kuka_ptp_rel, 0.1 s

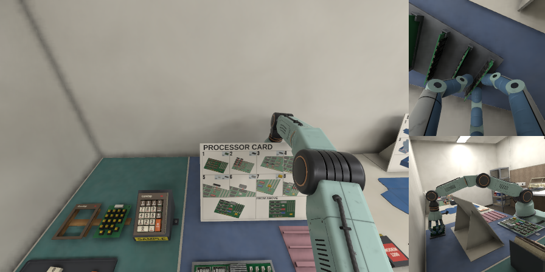R joints 13 47 47 3 69 -92, 653 -147 37, 9 -1 -100, 20 98 0, 16, tips 0 -16 146, 14 8 147, -14 8 147. Torso joints 154. Base. Camera 70 207 600, 83 -3 -56, -4 -100 0

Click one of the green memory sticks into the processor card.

GRIP(6.6)
SET_thumb({thumb_x 0.0, thumb_y 2.9, thumb_z 0.0})
SET_index({index_x -2.8, index_y -0.9, index_z 0.1})
SET_middle({middle_x 3.9, middle_y -1.7, middle_z -0.7})
